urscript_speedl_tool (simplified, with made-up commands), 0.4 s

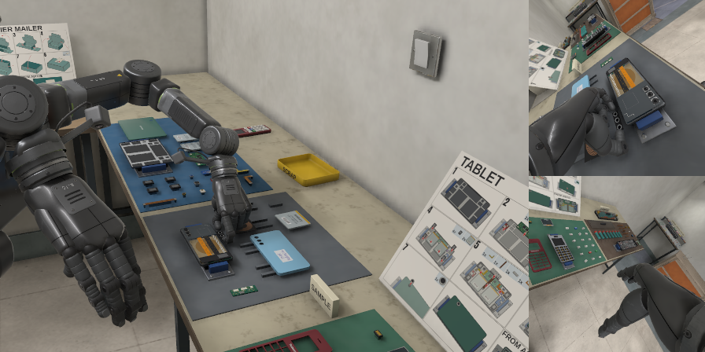R -184 394 537, 0 100 0, 82 0 -58, 96, tips 15 -12 123, 21 106 124, 4 106 125, -13 107 122, -28 104 102. L -81 651 1077, -8 100 -3, -40 0 92, 25, tips 16 -19 106, 17 -74 107, 6 -45 63, -10 -42 56, -22 -42 51. Base. Camera 647, 1 42 91, 100 -2 0

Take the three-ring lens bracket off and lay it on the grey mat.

right: speedl(in_tool([-0.001, 0.000, 0.000, 0.00, 0.00, 0.00]), a=5)
right: rq_move(0)
right: set_thumb([0.000, 0.000, 0.000])
right: set_index([0.000, 0.000, 0.000])
right: set_middle([0.000, 0.000, 0.000])
right: set_ring([0.000, 0.000, 0.000])
right: set_little([0.000, 0.000, 0.000])
left: speedl(in_tool([0.000, -0.001, -0.008, 0.00, 0.00, 0.00]), a=5)
left: rq_move(175)
left: set_thumb([0.000, 0.006, 0.003])
left: set_index([-0.002, -0.004, 0.002])
left: set_middle([0.000, 0.000, 0.000])
left: set_ring([0.000, 0.000, 0.000])
left: set_little([0.000, 0.000, 0.000])
set_base([0.000, 0.000, 0.000])
